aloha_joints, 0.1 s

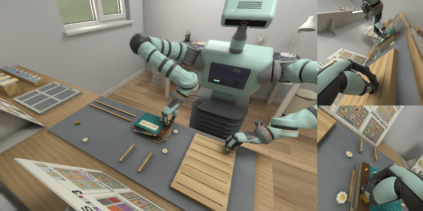R joints 115 62 -101 131 -151 105 -85, 477 -166 873, 0 0 -100, 86 -51 0, 0, tips 23 43 98, 19 45 103, 5 48 103. L joints -66 143 61 121 140 14 -51, 481 97 857, 24 -34 -91, -51 76 -41, 0, tips 12 -43 103, 21 -40 101, 3 -40 104. Torso joints 151. Base. Camera 957 35 1345, -72 -38 -58, -48 88 2
[-1.154, 2.496, 1.060, 2.108, 2.445, 0.253, -0.888, 0.00, 0.012, -0.043, 0.103, 0.021, -0.040, 0.101, 0.003, -0.040, 0.104, 2.010, 1.090, -1.760, 2.291, -2.628, 1.840, -1.491, 0.00, 0.023, 0.043, 0.098, 0.019, 0.045, 0.103, 0.005, 0.048, 0.103, 0.151, 0.000, 0.000, 0.000]

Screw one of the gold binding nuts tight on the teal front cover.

[-1.160, 2.501, 1.061, 2.104, 2.444, 0.251, -0.886, 0.00, 0.008, -0.037, 0.104, 0.022, -0.041, 0.101, 0.002, -0.042, 0.105, 2.007, 1.086, -1.764, 2.294, -2.630, 1.846, -1.483, 0.00, 0.016, 0.045, 0.097, 0.018, 0.042, 0.102, 0.005, 0.043, 0.101, 0.150, 0.000, 0.000, 0.000]
